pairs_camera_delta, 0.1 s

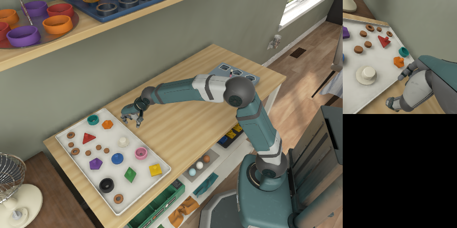R -189 46 1094, 2 69 72, -91 -29 30, 30, tips 15 16 124, 15 78 125, 6 43 74. Base. Camera 898, -2 -69 -72

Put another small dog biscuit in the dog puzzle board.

position x=-49 y=+23 z=-21 rotation rx=+0.0 ry=-3.0 rz=-2.7 grip=-1 thumb thumb_x=+0 thumb_y=+0 thumb_z=+0 index index_x=+0 index_y=+0 index_z=+0 middle middle_x=+0 middle_y=+0 middle_z=+0 | base forward=+0 left=+0 turn_left=+0.0
